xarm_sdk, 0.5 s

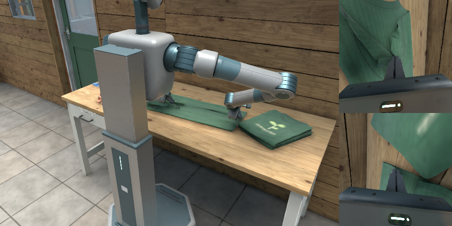R 540 -321 827, 69 5 -72, -72 -5 -70, 2. L 469 149 837, 69 5 -72, 72 5 69, 2. Base. Camera -888 -863 1648, 70 54 -47, 59 -80 -3
right.set_servo_cartesian([539.8, -321.3, 827.1, -135.9, -0.1, -85.9])
right.set_gripper_position(12)
left.set_servo_cartesian([469.0, 148.6, 837.0, 136.0, 0.0, 94.3])
left.set_gripper_position(16)
base.move(0.0, 0.0, 0.0)

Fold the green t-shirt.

right.set_servo_cartesian([536.7, -320.9, 826.9, -135.9, -0.1, -85.9])
right.set_gripper_position(0)
left.set_servo_cartesian([461.3, 148.5, 835.2, 136.0, -0.1, 94.3])
left.set_gripper_position(0)
base.move(0.1, 0.0, 0.0)
